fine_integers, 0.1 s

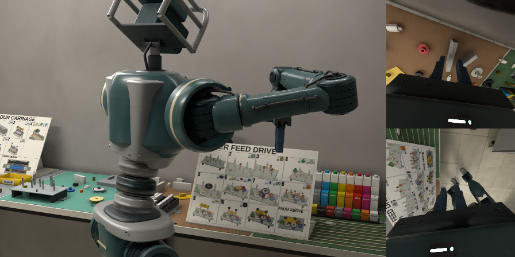R 377 -129 1115, -2 0 -100, -56 -83 1, 19. L 585 392 855, 9 -10 -99, 67 -73 13, 28. Base. Camera -595 -1201 1408, 52 84 -17, 85 -53 1
37687,-12906,111510,29972,-9255,-237,1886,58483,39239,85500,28106,11007,685,2823,0,0,0

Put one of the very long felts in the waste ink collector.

37669,-12919,111510,29971,-9258,-238,1886,58603,39126,84888,28057,11053,653,2515,-16,13,4
